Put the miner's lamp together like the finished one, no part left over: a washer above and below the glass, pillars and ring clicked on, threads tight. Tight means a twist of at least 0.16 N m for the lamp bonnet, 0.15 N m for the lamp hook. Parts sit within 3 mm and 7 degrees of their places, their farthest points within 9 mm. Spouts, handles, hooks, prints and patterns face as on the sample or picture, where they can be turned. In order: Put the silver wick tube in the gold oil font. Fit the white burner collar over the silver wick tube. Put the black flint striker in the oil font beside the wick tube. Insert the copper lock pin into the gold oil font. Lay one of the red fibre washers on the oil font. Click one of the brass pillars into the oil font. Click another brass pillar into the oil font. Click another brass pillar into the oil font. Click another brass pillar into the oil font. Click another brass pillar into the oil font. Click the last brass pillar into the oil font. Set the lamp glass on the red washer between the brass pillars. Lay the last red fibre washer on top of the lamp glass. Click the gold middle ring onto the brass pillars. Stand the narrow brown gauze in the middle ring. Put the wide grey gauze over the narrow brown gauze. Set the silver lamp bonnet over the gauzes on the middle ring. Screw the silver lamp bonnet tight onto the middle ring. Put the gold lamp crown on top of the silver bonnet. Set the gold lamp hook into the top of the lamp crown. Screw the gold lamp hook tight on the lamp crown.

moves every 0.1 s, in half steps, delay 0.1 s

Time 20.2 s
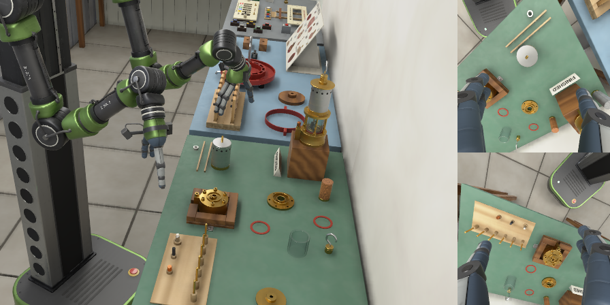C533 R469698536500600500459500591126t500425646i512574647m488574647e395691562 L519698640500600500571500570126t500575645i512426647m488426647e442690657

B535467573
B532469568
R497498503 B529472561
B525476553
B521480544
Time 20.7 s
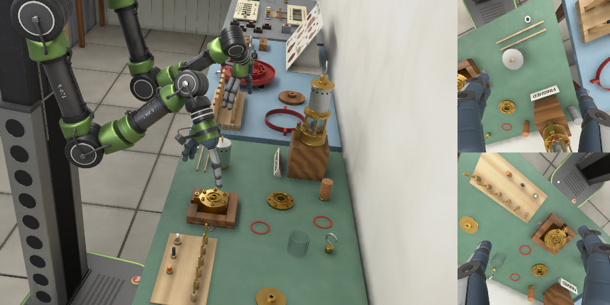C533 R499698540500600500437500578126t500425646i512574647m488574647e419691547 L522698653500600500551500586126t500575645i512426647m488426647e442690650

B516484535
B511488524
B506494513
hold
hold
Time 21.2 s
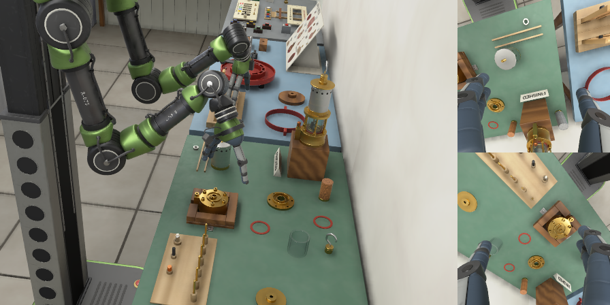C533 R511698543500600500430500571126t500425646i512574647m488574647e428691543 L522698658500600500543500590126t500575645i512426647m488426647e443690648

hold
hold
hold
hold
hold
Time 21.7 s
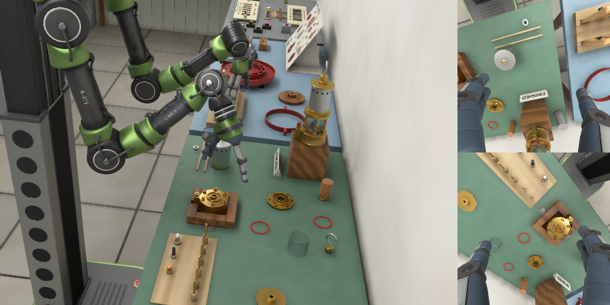C533 R510698544500600500430500571126t500425646i512574647m488574647e428691543 L521698658500600500543500590126t500575645i512426647m488426647e443690648

hold
hold
R496502500t500504500i500496500m500496500 Lt500496500i500504500m500504500
R493504499t500512500i500488500m500488500 Lt500488500i500512500m500512500
R491510495500502500500t500512500i500489500m500489500 Lt500488500i500512500m500512500
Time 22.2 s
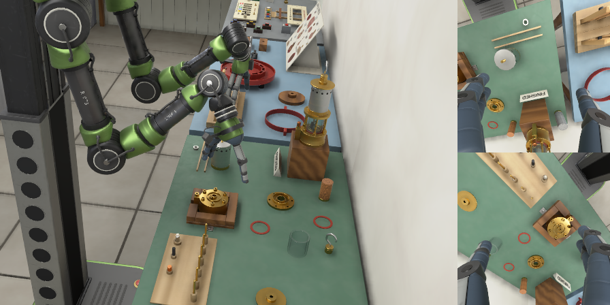C533 R510698544500600500430500571126t500426646i512572647m488573647e428691543 L521698658500600500543500590126t500574646i512427647m488427647e443690648

R489512494t500511499i500490499m500490499 Lt500489500i500511500m500511500
R487514495500504500500t500511499i500490499m500490499 Lt500489500i500511500m500511500
R482516494t500511500i500489500m500489500 Lt500489500i500511500m500511500
R482518494500504500500t500512500i500488500m500488500 Lt500489500i500511500m500511500
R480522493500504500500t500513500i500487500m500487500 Lt500489500i500511500m500511500
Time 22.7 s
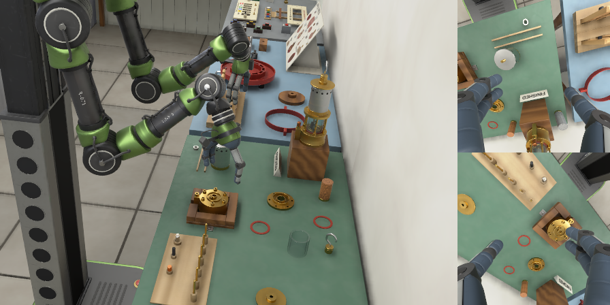C533 R508701543500600500431500572092t500445645i512554646m488554646e425692543 L522698658500600500543500590091t500555646i512446647m488446647e443690648

R477526492500506500500t500512500i500488500m500488500 Lt500489500i500511500m500511500
R476528490t500512500i500488500m500488500 Lt500489500i500511500m500511500
R474532489500506500500t500512500i500488500m500488500 Lt500489500i500512500m500512500
R473532487500506500500t500512500i500488500m500488500 Lt500488500i500512500m500512500
R469534489500506500500t500512500i500488500m500488500 Lt500488500i500512500m500512500
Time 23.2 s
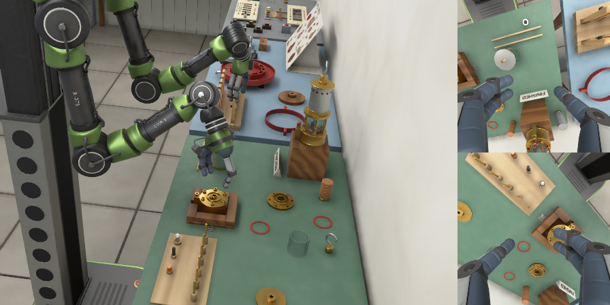C533 R503707541500600500434500575051t500466646i512534647m488534647e416693541 L522698658500600500543500590054t500536646i512465647m488465647e443690648

R471534488500506500500t500512500i500488500m500488500 Lt500495499i500504499m500504499
R469534489500506500500t500505499i500496499m500496499 Lt500480494i500516496m500516496
R471534488500506500500t500519493i500485496m500485496 Lt500496499i500503499m500503499
R471534488499506498500t500502500i500498500m500498500 Lt500482493i500514496m500514496
R471536488500506500500t500514495i500488497m500488497 Lt500504502i500498501m500498501
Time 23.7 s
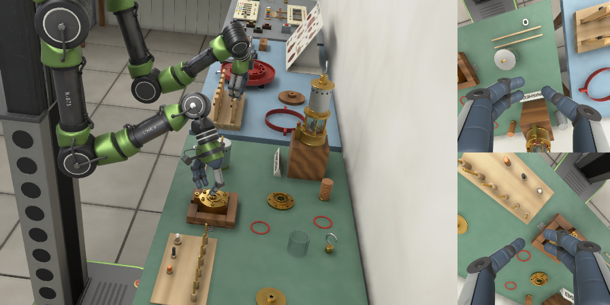C533 R497715538500600500438500578015t500485642i512517645m488517645e407693539 L522698658500600500543500590024t500520643i512479645m488479645e443690648

R472536490500506500500t500494503i500502502m500502502 Lt500506503i500497502m500497502
R470534491500506500500t500507498i500494499m500494499
R469534489500506500500t500492503i500504502m500504502
R471534488500506500500i500504501m500504501
R471536488500508500500 Lt500501500
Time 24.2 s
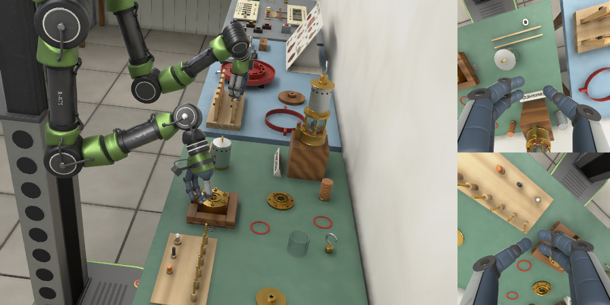C533 R491723536500600500441500581013t500485644i512515646m488515646e399693538 L522698658500600500543500590029t500523646i512478646m488478646e443690648

R471534488t500497501
R469536489500506500500
R471534488500506500500
R472536490500508500500
R472534490
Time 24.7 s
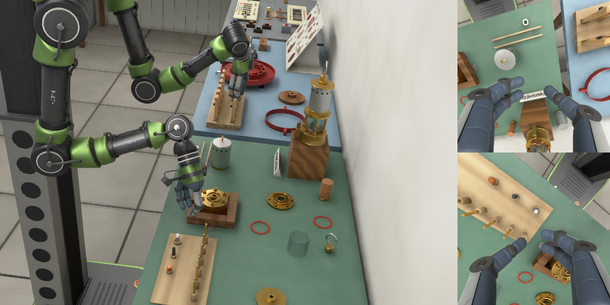C533 R486730533500600501445499584021t500481645i512519646m488519646e391691538 L522698658500600500543500590029t500524646i512478647m488478647e443690648

R472536490500506500500
R476534490500506500500
R479534491500506500500
R484532493499506498500
R488532496
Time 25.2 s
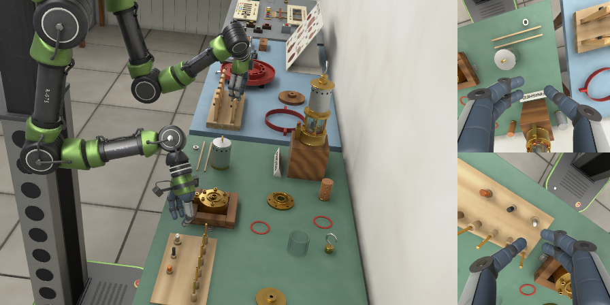C533 R481738531500600501449499586021t500480645i512519646m488519646e386690538 L522698658500600500543500590029t500524645i512478647m488478647e443690648

R493530499498504501500
R496526500500504500500
R498522501500504500500
R498518501
R498516501
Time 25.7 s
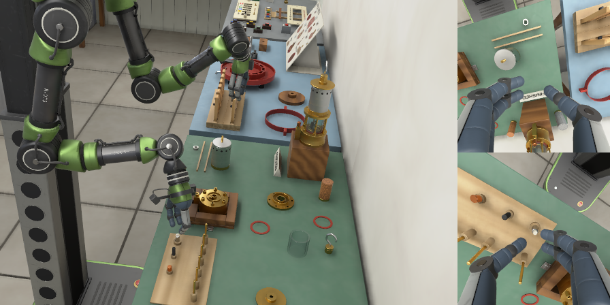C533 R480744531500600500452500588021t500480645i512519646m488519646e385690537 L522698658500600500543500590029t500524646i512478647m488478647e443690648

R498512501
R497508499
R497504499
hold
hold
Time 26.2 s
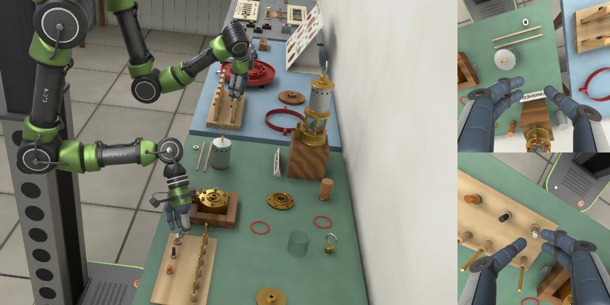C533 R480746531500600500452500588021t500481645i512519646m488519646e385690537 L522698658500600500543500590029t500524646i512478647m488478647e443690648

hold
R502506506
R504514509500502500500
R504532509
R500542504
R498536501
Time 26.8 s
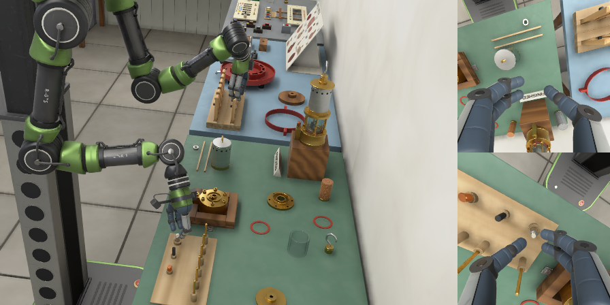C533 R480750532500600500453500588021t500480645i512519646m488519646e387690537 L522698658500600500543500590029t500524646i512478647m488478647e443690648

hold
R498506501
hold
hold
Rt500504500i500497500m500497500
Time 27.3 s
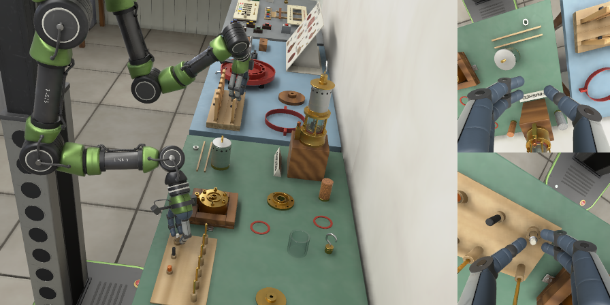C533 R480754532500600500453500588021t500480645i512519646m488519646e387690537 L522698658500600500543500590029t500524646i512478647m488478647e443690648

Ri500496500m500496500
R497498499t500505500i500496500m500496500
Rt500505500i500496500m500496500
Rt500505500i500496500m500496500
Rt500505500i500496500m500496500
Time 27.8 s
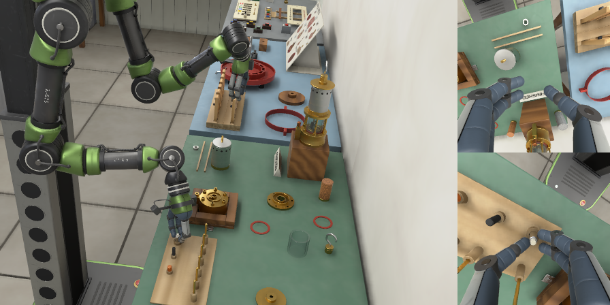C533 R480754532500600500453500588009t500487645i512513646m488513646e387690537 L522698658500600500543500590029t500524645i512478647m488478647e443690648

Rt500505500i500495500m500496500
Rt500499500i500501500m500496500
Ri500501500m500496501
Rm500495500
Rt500502500i500498500m500500499
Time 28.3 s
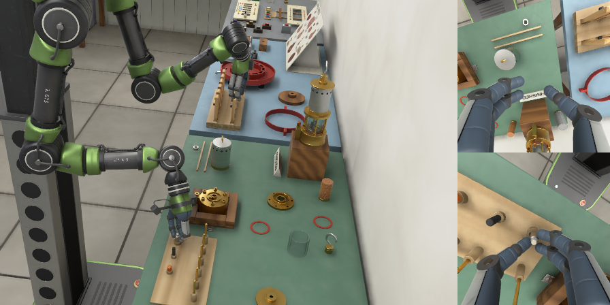C533 R480754532500600500453500588006t500488646i512514647m488507647e387690537 L522698658500600500543500590029t500524645i512478647m488478647e443690648

Rt500505498i500496498m500498498
Rt500506498i500495498
hold
Rt500503499
hold
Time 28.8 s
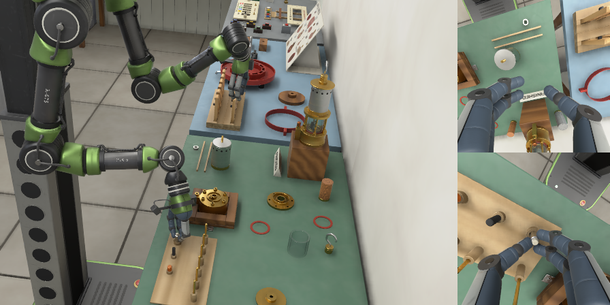C533 R480754532500600500453500588002t500491645i512513647m488506645e387690537 L522698658500600500543500590029t500524646i512478647m488478647e443690648

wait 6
R498496501
R498480501
R499460503
R509434516500502500500
R520420533501506502500
